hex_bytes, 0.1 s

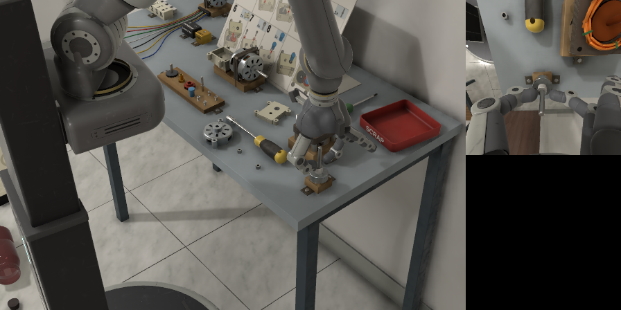R 155 987 1191, 0 100 0, 84 0 55, 20, tips 0 -23 158, 30 117 164, 0 20 160, -30 124 158. Camera 1046, -2 62 78, 100 4 0

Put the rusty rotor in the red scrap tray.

80080374D800800800DEC800800800800800800800800800800800800
